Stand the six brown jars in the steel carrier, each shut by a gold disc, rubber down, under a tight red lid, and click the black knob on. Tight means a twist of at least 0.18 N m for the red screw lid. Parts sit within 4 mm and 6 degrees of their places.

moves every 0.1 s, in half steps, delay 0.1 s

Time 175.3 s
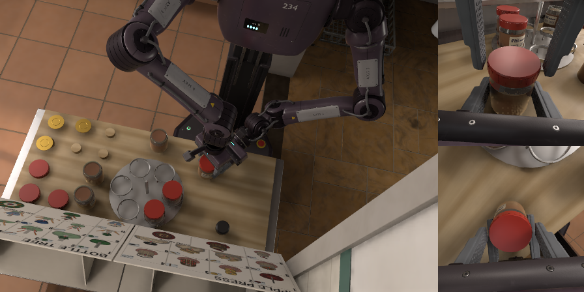C564 R532817383500600500439500579068e478701402 L531827382428534440436500577057e649770420

hold
hold
R503498502
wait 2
R501500503
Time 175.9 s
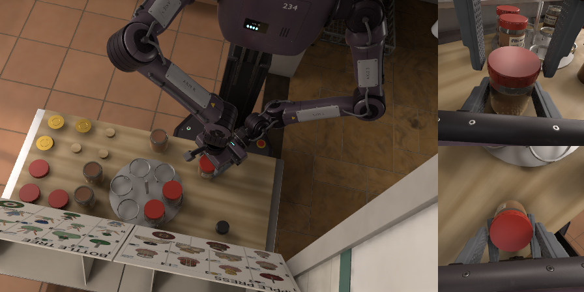C564 R533817383500600501439500579068e478701402 L531827382428534440436500577057e649770420

hold
R501500503500500500477
hold
hold
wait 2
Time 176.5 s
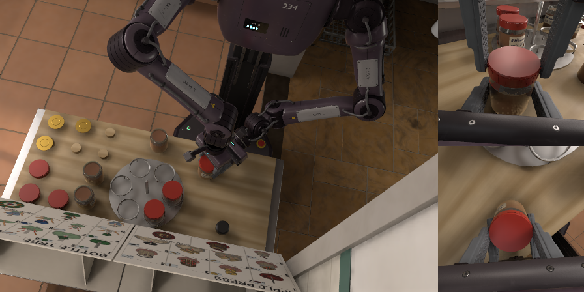C564 R533817383500600501439499579059e478701402 L531827382428534440436500577057e649770420

hold
R500498500498508499500
R500498500498548499500
R500498500500590500500
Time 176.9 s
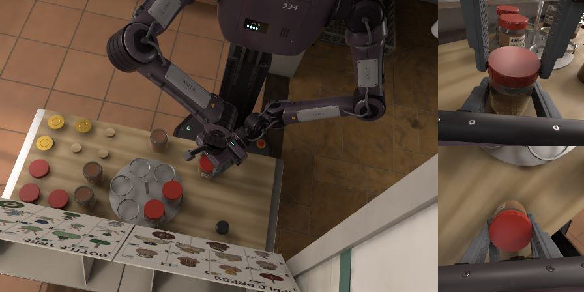C564 R533817383500600500445500583059e478701402 L531827382428534440436500577057e649770420

R499498502499608502500
R501498503499612502500
R501498503500614500500
R500498504500612500500
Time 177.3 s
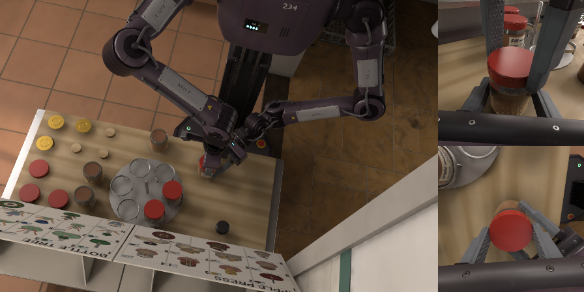C564 R533817383500600500523500597059e474708404 L531826382427534440436500577057e649770420

R501498503500612500500
R501500503500612500500e494522506
R501500503500612500500
R501498506500614500500
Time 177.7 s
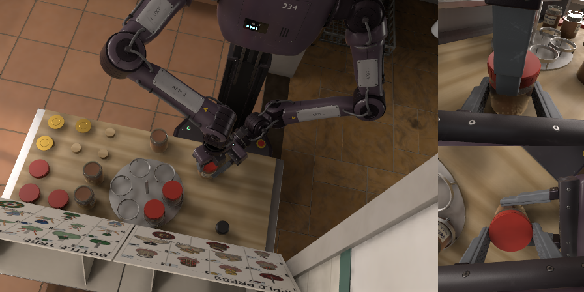C564 R533818383500600500588500547059e471714406 L531827382427534440436500577057e649770420

R501498506500614500500
R501498506500612500500
R502498504502612501500
R504500505502612501500e504502498
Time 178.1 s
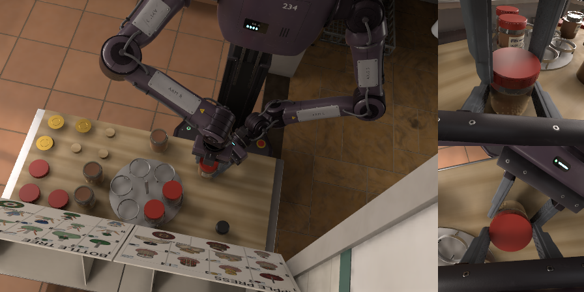C564 R532818383500600500593500463059e469721408 L531826382427534440436500577057e649770420

R504500505500612500500
R504498505500612500500e504500498
R504498505501614498500e504498498
R505500503501612498500e504500498
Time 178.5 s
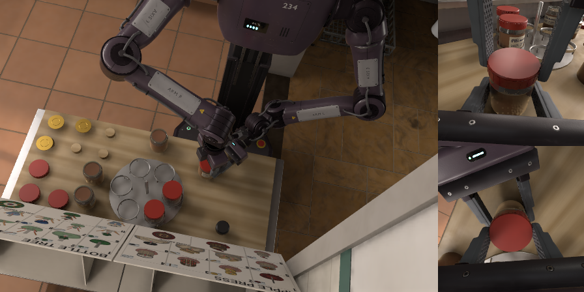C564 R532818383500600499533500406059e469722409 L531826382428534440436500577057e649769420

R505498503501612498500e505498496
R505498503500612500500e505500496
R506498501500612500500e505498496
R504500500501612498500e503504499
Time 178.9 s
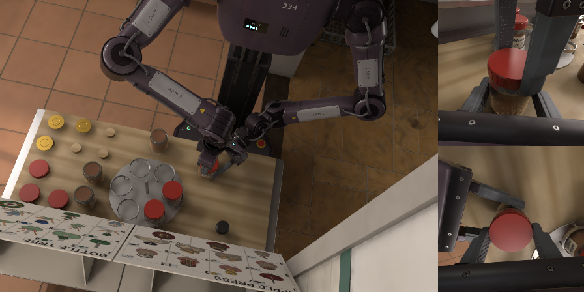C564 R532818383499600500451499413059e469722408 L532827382428534440436500577057e649770420

R504500500501614498500e501496498
R501500503500610500500
R499500502500572500500
R499500502500530500500
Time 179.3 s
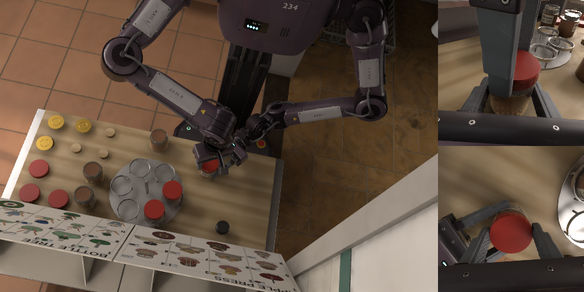C564 R533818383500600500404500472059e470722408 L531827382426534442438500579057e649769419

hold
R501500503500504500500
L500498500500496500522
hold
hold
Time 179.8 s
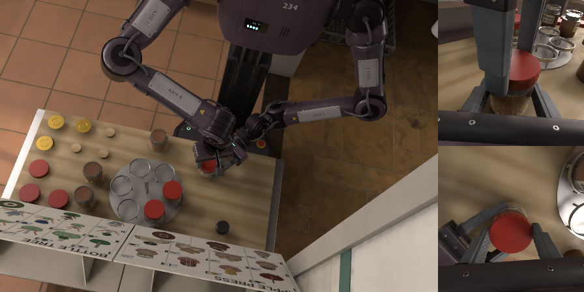C564 R533818383500600500403500477059e469723409 L531827382427534441438500578057e649769420

hold
hold
hold
R501496503 L504498505
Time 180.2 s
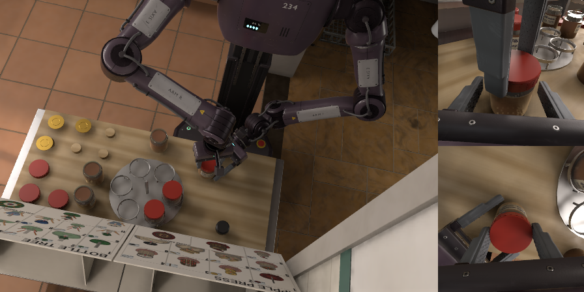C564 R533818383500600500402500478059e469723409 L531826382427534440437500577079e649769420

R501474503e499474494 L520488517
R497450498e499448490 L538478533
R476436485499494502500e483440501 L547472541
R452432475500488500500e475432510 L550472545499502502500
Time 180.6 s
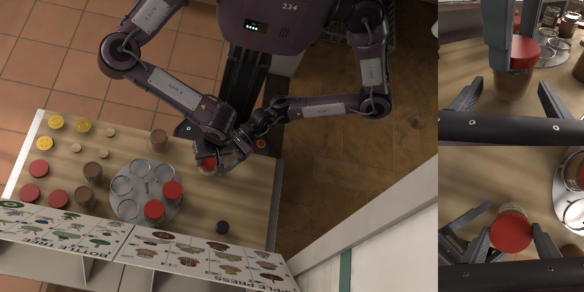C564 R532811382500600500403500477059e469717408 L536823386428534440436500577079e653768421

R437434465500486500500e467430519 L548470544499504502500
R430436461500486500500e475434522 L546468543500506500500
R430440461500486500500e475440525 L546464540500506500500
R431442460498486499500 L546462543500506500500
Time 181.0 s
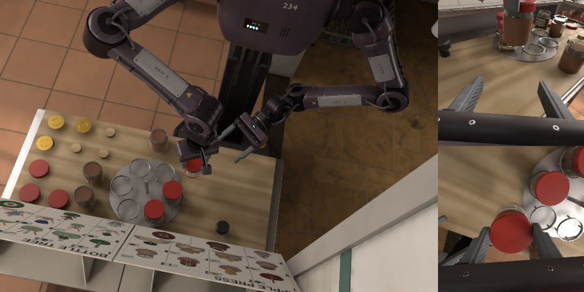C564 R518798374500600501406500467059e462703412 L547817395426534443439500579079e664762424

R428446457499484502500 L548460544499506502500
R425452458499484502500 L548462544499506502500
R421460456500486500500 L547466541
R418472454500486500500 L542474538500502500500
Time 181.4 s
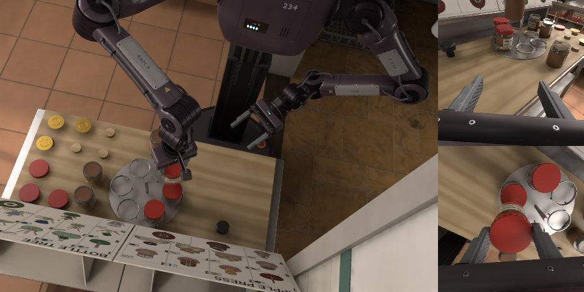C564 R502787364500600500410500456059e457695418 L558808405423534446442500582079e675753427

R417490456499486502500 L525486525
R418508454499486502500
R427536459500486500500
R437556465500486500500
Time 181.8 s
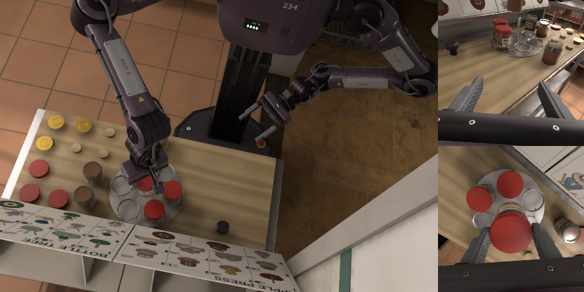C564 R484787354500600500415500447059e456694419 L562806409423534446443500582079e680748429

R452566475499486502500
R468568483497486501500
R482564491497488501500 L502498504
R489556495499492502500
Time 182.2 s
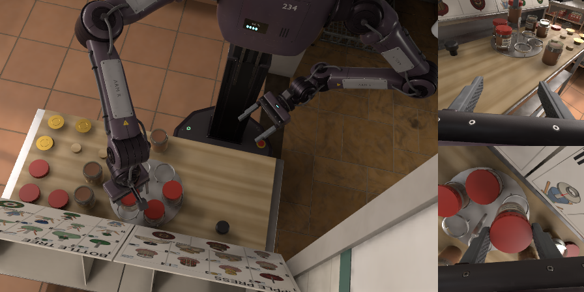C564 R474802348500600500421501438059e459701415 L562806408423534446443500582079e680748429

R494532499
R499508502500498500500
hold
hold
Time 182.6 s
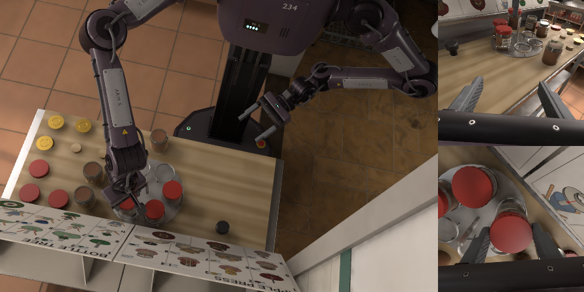C564 R473808347500600500423500436059e460706413 L562806409423534446443500582079e680748429

hold
hold
R502506501
R501514498e513504487
R501518498
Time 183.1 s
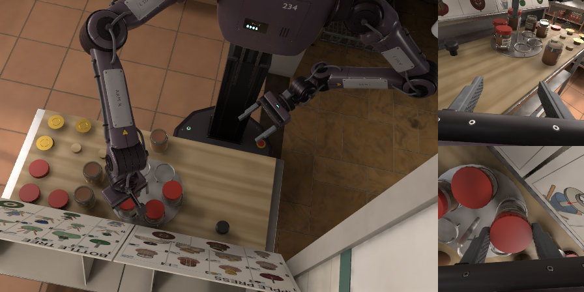C564 R473809347500600500423500436059e460706413 L562806409423534446443500582079e680748429

R502516501
R501520506
R502522504
R501520503
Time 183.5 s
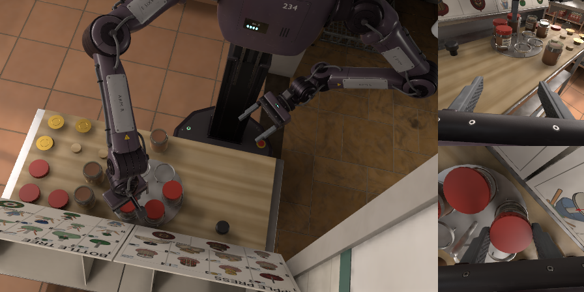C564 R473814347500600500423500436059e462708412 L562806409423534446443500582079e680748429

R501514503
R501508503
hold
hold
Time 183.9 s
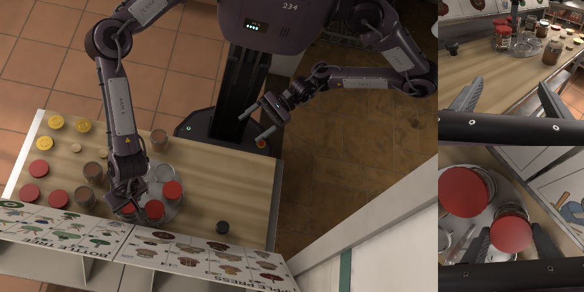C564 R473817347500600500423500436059e463710411 L562806409423534446443500582079e680748429

hold
R500502504500500500514
hold
hold
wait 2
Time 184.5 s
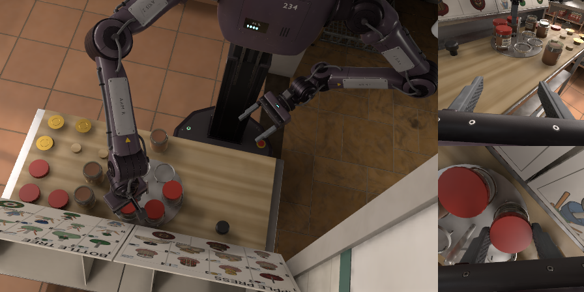C564 R473817347500600500423500436059e463710411 L562806409423534446443500582079e680748429

R501502503
R501494503
R501470503
R500444507
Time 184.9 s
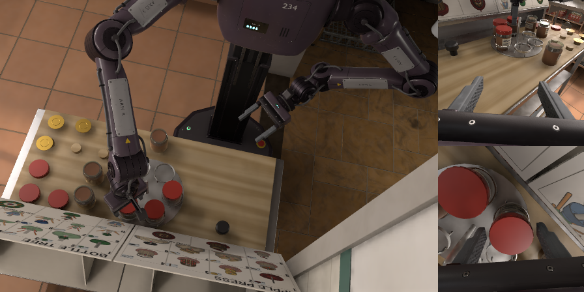C564 R473817347500600500423500436073e463710411 L562806408423534446443500582079e680748429

R506430532
R511430558
R516442581e451460557
R517458593
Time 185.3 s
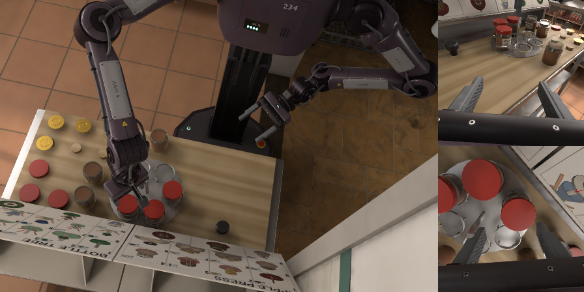C564 R474804353500600500423500436073e455702418 L562806408423534446443499582079e680748429

R518474596
R518484589
R511492554
R505498519
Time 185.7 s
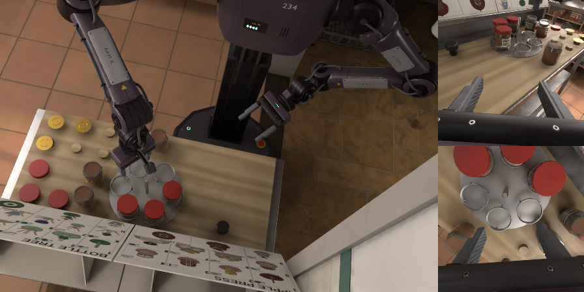C564 R478797373500600500423500436073e445699432 L562806409423534446443500582079e680748429

hold
R502500501
hold
B500494500
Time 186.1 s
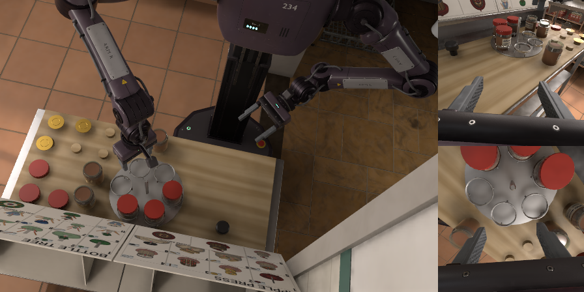C564 R478797375500600500423500436073e444699434 L562806408423534446443500582079e680748429

B500484500
B501473500
B501464500
B501455500
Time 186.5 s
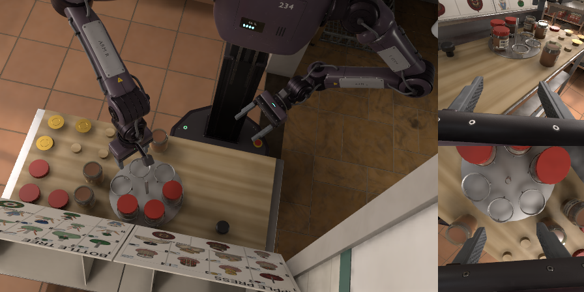C564 R474796376499600500423500436073e438699435 L557806410423534446443499582079e674748430

B501448501
B502444501
B502443501
B501443500
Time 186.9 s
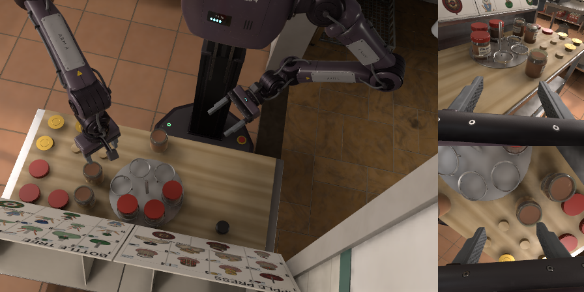C564 R450797379500600500423500436073e417699438 L534806413423534446443500582079e652748434

B501446500
B501450500
B501457501
B501465501
